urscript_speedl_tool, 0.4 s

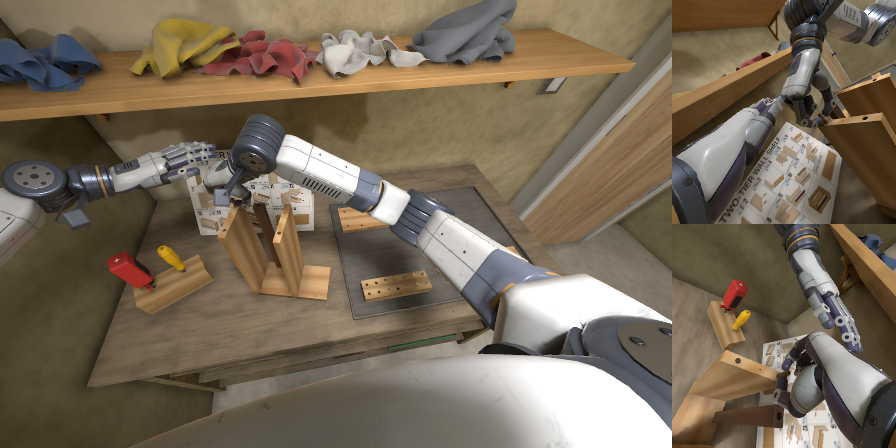R -238 414 383, -6 99 12, -95 -10 31, 4, tips 18 32 106, 19 57 108, 7 45 65, -11 42 58, -22 41 52. L -330 388 404, 42 84 34, -66 54 -52, 29, tips 56 -104 74, 27 -144 97, 4 -153 102, -18 -145 97, -40 -123 85. Base. Head -14 52. Camera 736, 0 79 61, 100 0 0

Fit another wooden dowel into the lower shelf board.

speedl(in_tool([-0.001, 0.000, -0.007, 0.00, 0.00, 0.00]), a=5) # right
rq_move(228) # right
set_thumb([0.000, 0.001, -0.001]) # right
set_index([-0.002, 0.006, 0.000]) # right
set_middle([-0.002, -0.001, 0.018]) # right
set_ring([0.000, -0.005, 0.015]) # right
set_little([-0.001, -0.002, 0.010]) # right
speedl(in_tool([0.000, 0.000, 0.000, 0.00, 0.00, 0.00]), a=5) # left
rq_move(177) # left
set_thumb([0.000, 0.000, 0.000]) # left
set_index([0.000, 0.000, 0.000]) # left
set_middle([0.000, 0.000, 0.000]) # left
set_ring([0.000, 0.000, 0.000]) # left
set_little([0.000, 0.000, 0.000]) # left
set_base([0.000, 0.000, 0.000])
set_head([0.00, 0.00])
